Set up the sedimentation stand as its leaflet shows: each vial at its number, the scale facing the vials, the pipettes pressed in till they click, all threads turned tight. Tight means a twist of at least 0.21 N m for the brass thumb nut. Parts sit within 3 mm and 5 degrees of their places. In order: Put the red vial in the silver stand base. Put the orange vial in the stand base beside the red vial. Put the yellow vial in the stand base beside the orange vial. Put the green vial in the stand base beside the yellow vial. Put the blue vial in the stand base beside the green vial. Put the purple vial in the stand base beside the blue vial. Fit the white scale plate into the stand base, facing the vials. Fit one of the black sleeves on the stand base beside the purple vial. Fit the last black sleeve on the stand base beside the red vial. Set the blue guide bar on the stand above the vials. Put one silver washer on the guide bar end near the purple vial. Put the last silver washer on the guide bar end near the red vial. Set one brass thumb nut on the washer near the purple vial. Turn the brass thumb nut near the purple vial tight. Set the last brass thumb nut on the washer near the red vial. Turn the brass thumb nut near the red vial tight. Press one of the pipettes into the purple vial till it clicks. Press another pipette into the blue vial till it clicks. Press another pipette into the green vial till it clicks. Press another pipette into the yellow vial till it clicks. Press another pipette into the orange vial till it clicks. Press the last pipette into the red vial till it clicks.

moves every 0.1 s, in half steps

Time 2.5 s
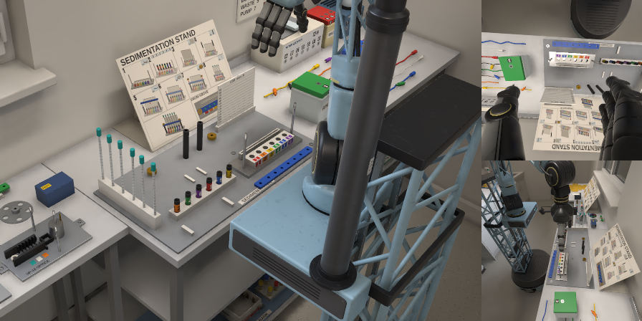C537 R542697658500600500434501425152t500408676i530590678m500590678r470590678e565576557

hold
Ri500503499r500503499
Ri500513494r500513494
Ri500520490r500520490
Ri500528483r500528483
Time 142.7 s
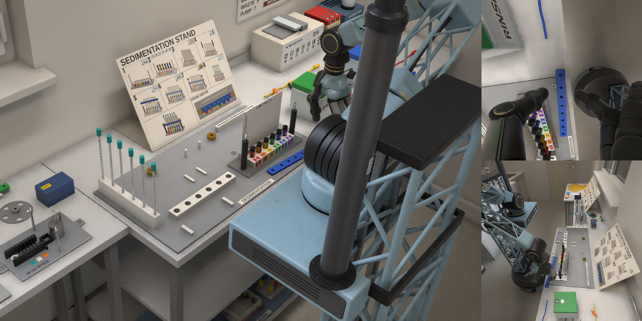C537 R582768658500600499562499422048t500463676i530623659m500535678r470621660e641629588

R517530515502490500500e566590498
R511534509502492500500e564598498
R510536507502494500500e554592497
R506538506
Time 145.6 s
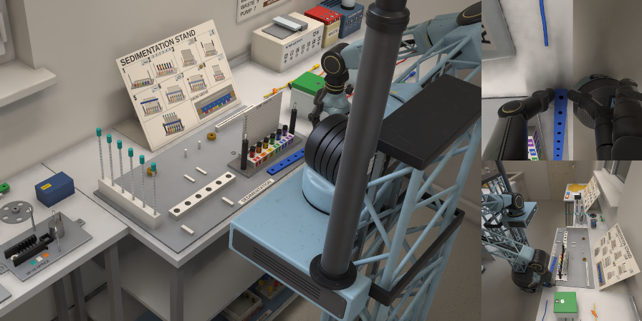C537 R584784661501600501568500427019t500477675i530608670m500520677r470608670e653654591

Ri500499500r500500499
R500496500r500501499
hold
Ri500495503r500504497
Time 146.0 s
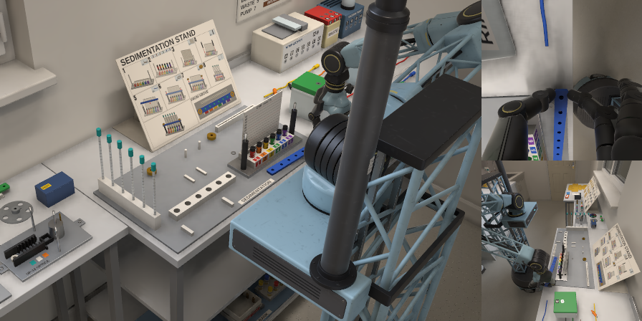C537 R585784661501600501568500427019t500477675i530608670m500520677r470604673e653654591

Ri500492505
hold
Ri500496502r500505497
Rr500498501
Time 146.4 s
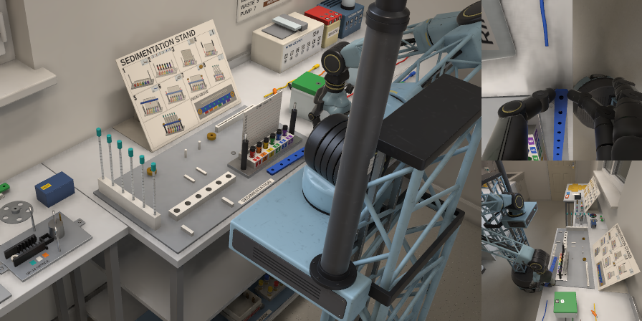C537 R585784662501600501568500427019t500477675i530600675m500520677r470603673e653654591

Rr500488506
hold
Rr500488506
Rr500488505
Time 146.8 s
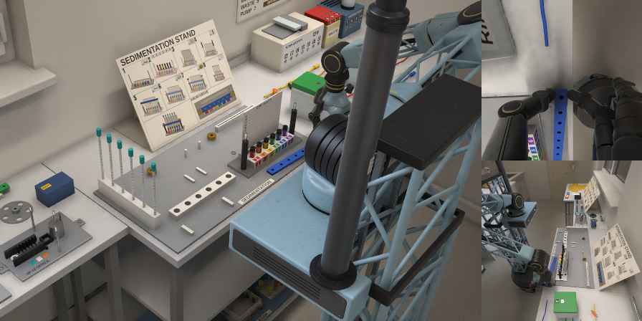C537 R585784662501600501568500427019t500477675i530600674m500520677r470585682e653654591

Rr500487505
Rr500487504
Rr500487504
Rr500487503
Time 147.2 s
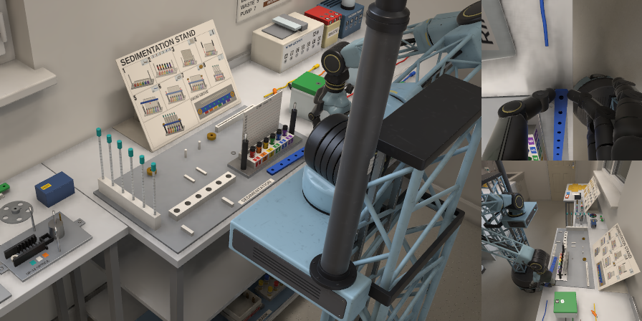C537 R585784662501600501568500427019t500477675i530600674m500520677r470567688e653654591

Rr500487503
hold
Rr500505499
Rr500505499
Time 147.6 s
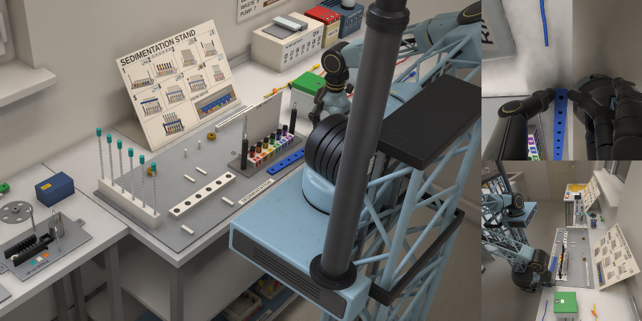C537 R585784662501600501568500427019t500477675i530600674m500520677r470561690e653654591

Rr500493501
Rr500486502
Rr500486502
Rr500486501
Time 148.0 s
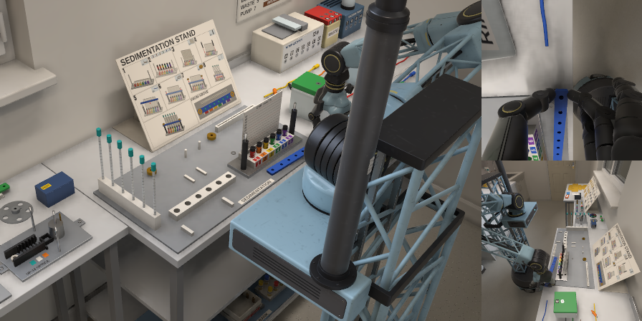C537 R585784662501600501568500427019t500477675i530600674m500520677r470549691e653654591

Rr500486501
Rr500486500
Rr500486500
Rr500488499
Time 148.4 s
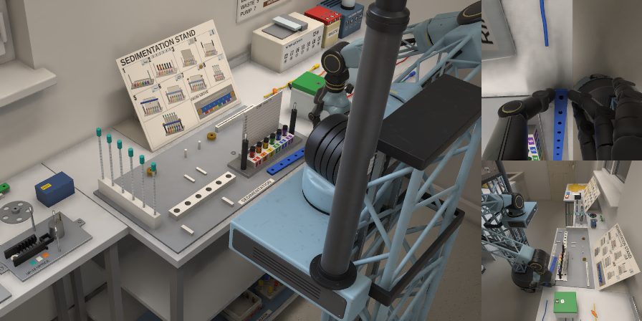C537 R585784662501600501568500427019t500477675i530600674m500520677r470532692e653654591

Rr500491499
hold
hold
Rr500505500
hold
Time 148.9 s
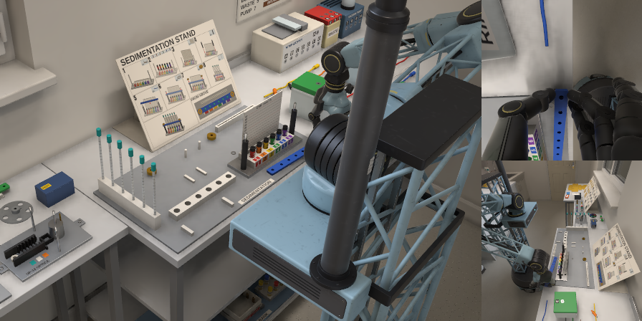C537 R585784662501600501568500427019t500477675i530600674m500520677r470527691e653654591

Rr500498499
Rr500489498
Rr500487498
Rr500489498
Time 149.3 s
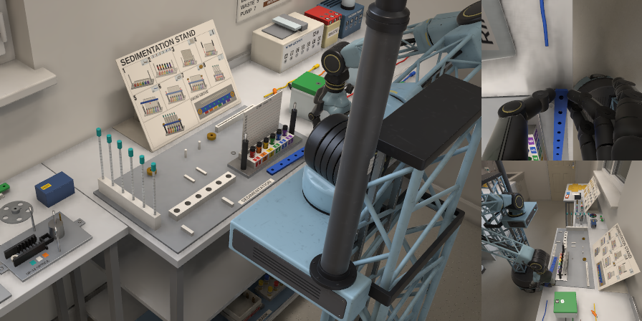C537 R585784661501600501568500427019t500477675i530600674m500520677r470520690e653654591

Rr500489497
Rr500489497
hold
hold
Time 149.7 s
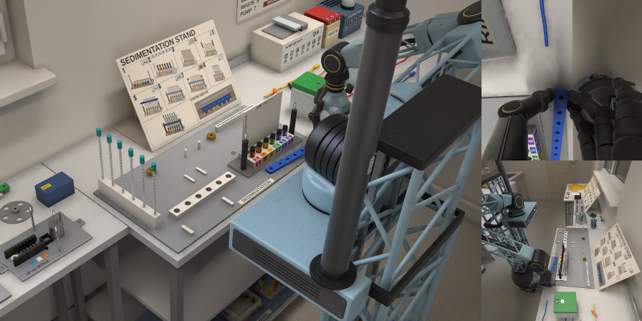C537 R585784661501600501568500427019t500477675i530600674m500520677r470518689e653654591

R500486500
R498474498e502490492
R488460495498498500500e499482490
R477452491e496476492
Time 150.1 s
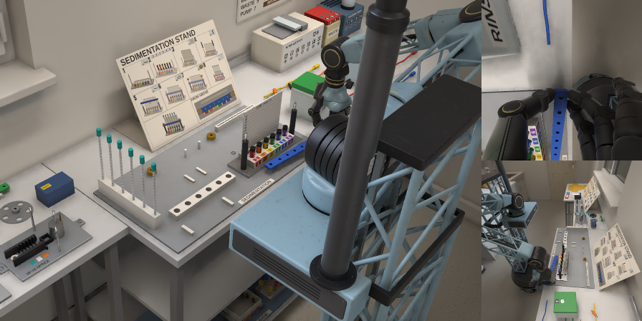C537 R583778661501600501569500427019t500477675i530600674m500519677r470518689e653651590

R459434488496496502500e488462495
R447418483496494502500e486462495
R441410479496492502500e486468495
R439410480494492502500e488474497
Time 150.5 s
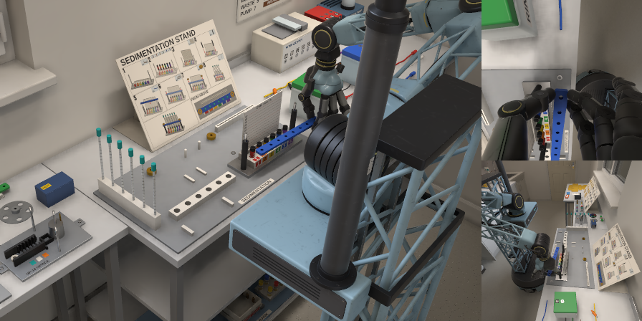C537 R573762657500600499571499430019t500477675i530600674m500519677r470518689e651644588

R439416480494492502500e484476501
R439424482494492502500e480476505
R443442481494494502500e479480509
R451460485496494502500e479486513
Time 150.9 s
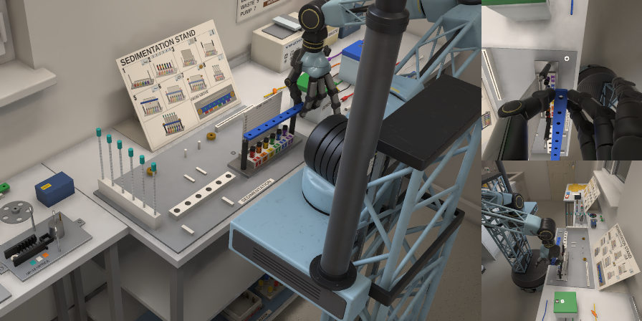C537 R561748653499600496575498434019t500477675i530600674m500519677r470518689e647638589

R465482488e485496513
R478498493498498500500
R490506497
R496506500498498502500
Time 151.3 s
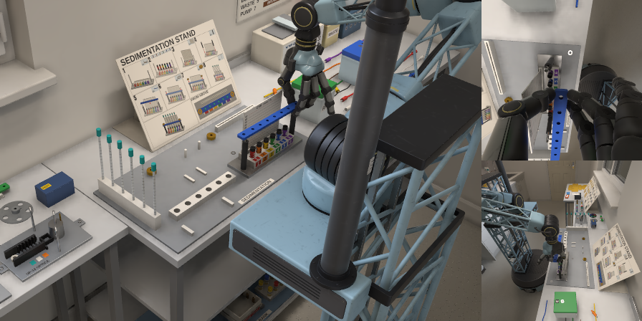C537 R557747652500600495576497435019t500477675i530600674m500519677r470518689e644637591

hold
R500502498
hold
hold
hold
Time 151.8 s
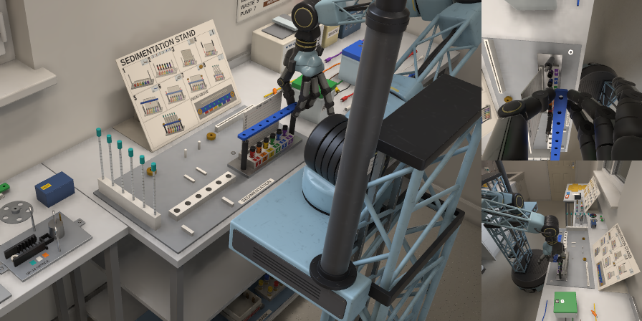C537 R557748652499600495576497435019t500477675i530600674m500519677r470518689e645638591

R501500510
R501500522e499516512
R502504540500500498500e509552523
R505506550500498498500e520592533
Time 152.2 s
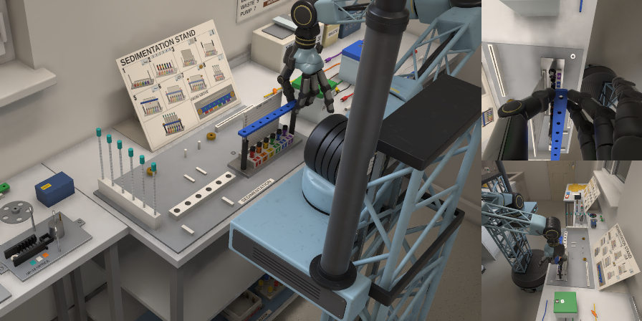C537 R557748657500600495576497435019t500477675i530600674m500519677r470518689e645642593

R505508552e524608533
R505508544502498500500e520602527
R502510528e513576517
R501514512e505542510
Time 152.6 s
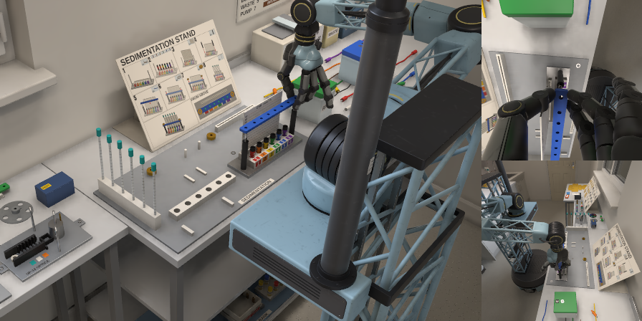C537 R558750665500600495577497436019t500477675i530600674m500519677r470518689e649662599

R500510504e500514504
Re500506502
R500500500
hold
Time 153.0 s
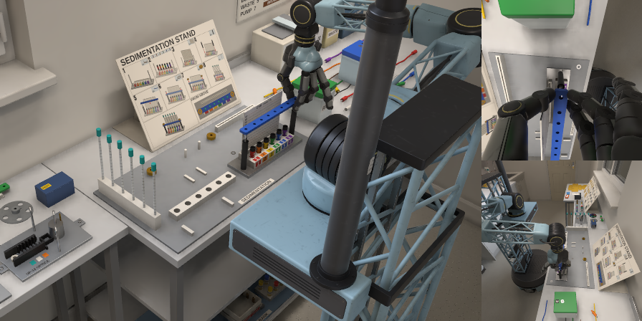C537 R558751665500600496577497436019t500477675i530600674m500519677r470518689e649664600

hold
R500500500
hold
R500502500
R500506500
R500508500
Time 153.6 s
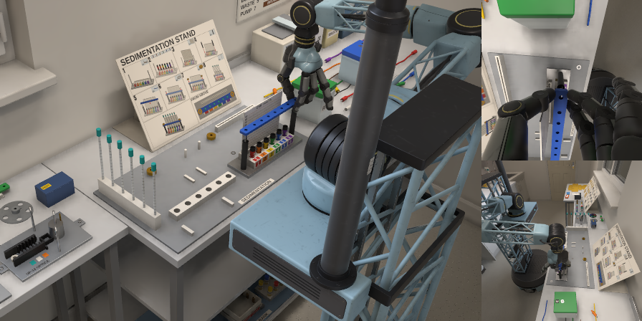C537 R558752666500600496577497436019t500477675i530600674m500519677r470518689e649665600

R500510500
R500510498
R500512498
R500510500
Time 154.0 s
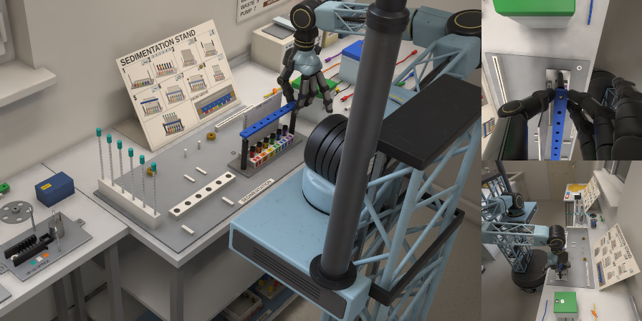C537 R558754665500600496577497436019t500477675i530600674m500519677r470518689e649666600

R498510500
R498510500500500498500
R500512498502500498500
R500510500
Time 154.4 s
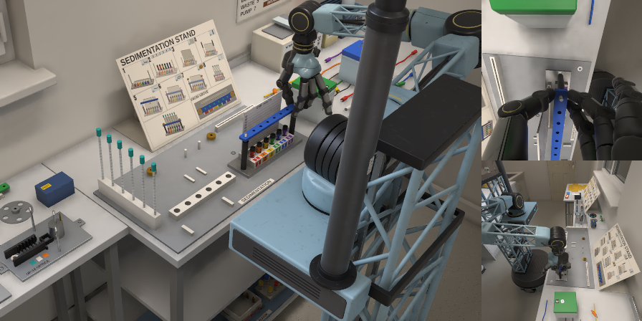C537 R558757665501600496577497436019t500477675i530600674m500519677r470518689e649666601

R500506500
R498504502500502500500
R498502498
R500502498500500500500
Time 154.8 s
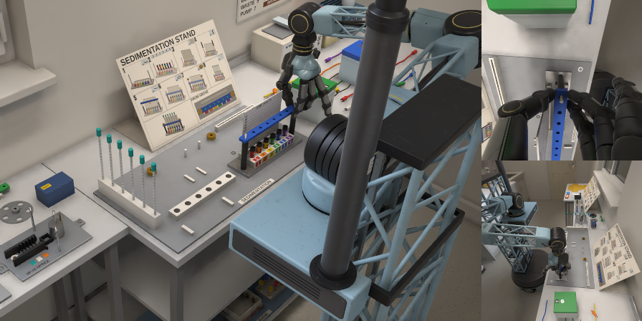C537 R558758665501600497577497436019t500477675i530600674m500519677r470518689e648666601

R502502498500498500500e502508500
R500504498500498500500
R500504500
R498506500
